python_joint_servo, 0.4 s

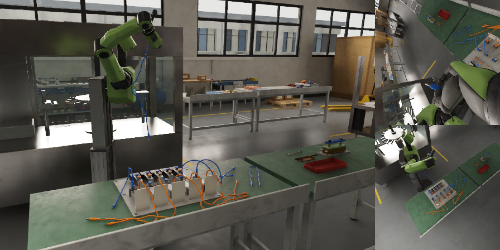R joints 15 126 72 108 -123, 301 -343 1672, -30 94 -14, 65 10 -75, 0, tips 17 37 105, 19 56 107, 7 46 62, -11 43 55. Torso joints 894. Base. Camera 493 -2087 1629, 0 97 -24, 100 0 1
arm.servo_j([0.258, 2.194, 1.250, 1.893, -2.150])
arm.gripper.move(0.000)
arm.move_thumb(0.017, 0.037, 0.105)
arm.move_index(0.019, 0.056, 0.107)
arm.move_middle(0.007, 0.046, 0.062)
arm.move_ring(-0.011, 0.043, 0.055)
torso.move(0.894)
base.move(0.000, 0.000, 0.000)

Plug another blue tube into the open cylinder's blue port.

arm.servo_j([0.377, 2.126, 1.231, 1.888, -2.260])
arm.move_thumb(0.022, 0.062, 0.087)
arm.move_index(0.025, 0.031, 0.085)
